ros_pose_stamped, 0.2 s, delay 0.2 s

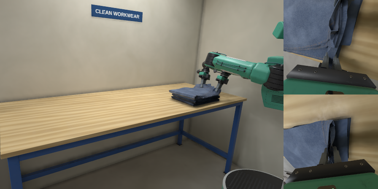R 649 -216 892, -7 35 -94, -24 -92 -32, 17. L 500 -175 889, 22 23 -95, -24 -93 -28, 12. Base. Camera -56 1472 1248, 62 -74 -25, -76 -65 5
right_pose: {position: {x: 0.6491, y: -0.2164, z: 0.8919}, orientation: {x: -0.977, y: 0.112, z: 0.057, w: 0.170}}
right_gripper: {position: 0.0168}
left_pose: {position: {x: 0.5003, y: -0.1748, z: 0.8892}, orientation: {x: -0.978, y: 0.135, z: -0.096, w: 0.129}}
left_gripper: {position: 0.0122}
base: {forward: 0.0000, left: 0.0000, turn_left: 0.000}

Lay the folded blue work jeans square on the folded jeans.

right_pose: {position: {x: 0.6477, y: -0.2185, z: 0.8878}, orientation: {x: -0.980, y: 0.114, z: 0.057, w: 0.150}}
right_gripper: {position: 0.0099}
left_pose: {position: {x: 0.4998, y: -0.1772, z: 0.8838}, orientation: {x: -0.979, y: 0.134, z: -0.097, w: 0.117}}
left_gripper: {position: 0.0065}
